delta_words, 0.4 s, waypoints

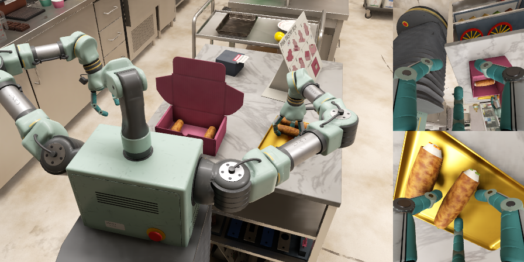R 359 843 1050, 4 100 7, -47 8 -88, 62, tips 0 -39 147, 34 20 147, -34 20 147. L -292 707 1023, 33 94 -11, 0 11 99, 60, tips 0 38 146, 33 -19 147, -33 -19 147. Base. Camera 867, 0 62 78, 100 0 0

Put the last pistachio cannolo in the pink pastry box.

R right 0 tipaway 0 close 25t500513500i489494500m511494500 L right 0 tipaway 0 open 1t500500500i500500500m500500500 B500500500
